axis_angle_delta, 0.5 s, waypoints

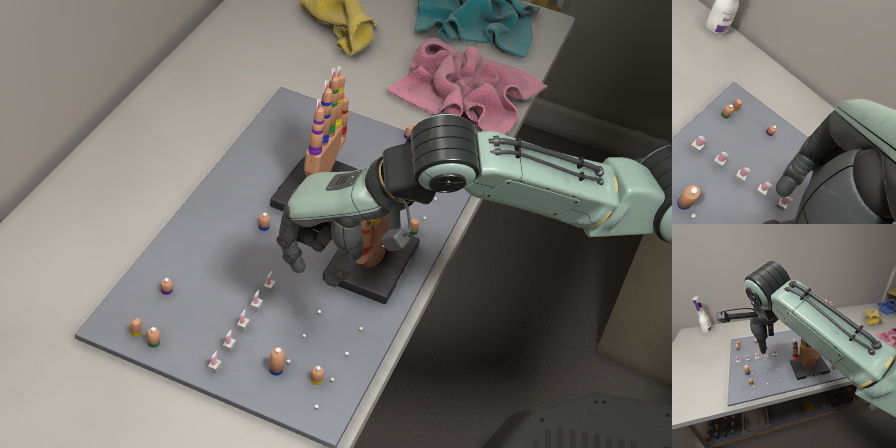R 585 142 147, 1 0 -100, 96 -27 1, 14, tips 19 33 149, 20 80 150, 8 52 89, -13 48 80. Base. Camera 523 1120 1154, 3 -73 -69, -98 -14 10

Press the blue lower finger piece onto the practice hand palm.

position: 2.9 6.2 -6.7; rotation: 0.13 0.70 0.71 0.6; gripper: 1.3; thumb: 0.0 0.1 0.0; index: 0.0 0.0 0.0; middle: 0.0 0.0 0.0; ring: 0.0 0.0 0.0
base: 0.0 0.0 0.0
